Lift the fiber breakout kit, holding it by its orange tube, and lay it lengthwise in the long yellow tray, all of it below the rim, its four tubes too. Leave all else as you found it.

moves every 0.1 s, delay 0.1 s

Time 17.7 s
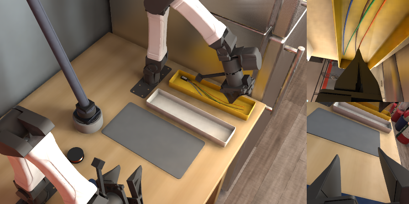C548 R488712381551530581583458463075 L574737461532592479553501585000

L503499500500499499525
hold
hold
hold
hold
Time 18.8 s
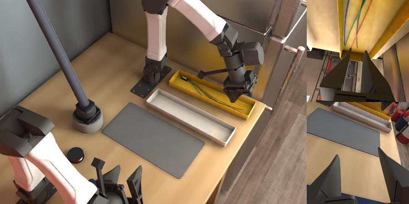C548 R488712381551530581583458463075 L576730460535591478553500585025

L481444511500499499500
L476437513500499499500
L474432516500499499500
L473430518500499499500
L473440518501499501500
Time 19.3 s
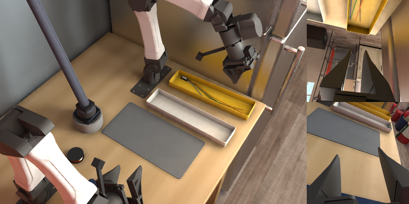C548 R488712381551530581583458463075 L574706461544586475552499585025

L475456516501499502500
L478476512
L483490509
hold
hold
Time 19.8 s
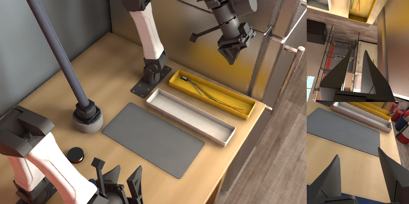C548 R488712381551530581583458463075 L568691465545585475551499586025

hold
L497500501501501501500
L498500501
hold
hold
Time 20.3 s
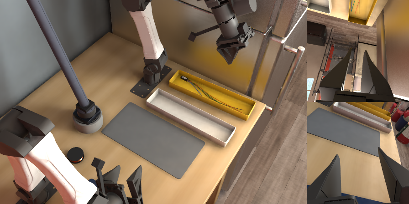C548 R488712381551530581583458463075 L567691465544586475551499586025

hold
hold
hold
hold
hold
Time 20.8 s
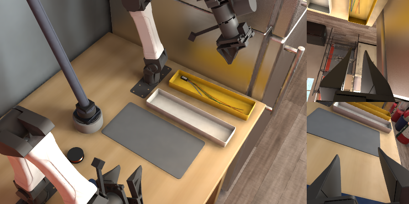C548 R488712381551530581583458463075 L567691465544586475551499586025

done
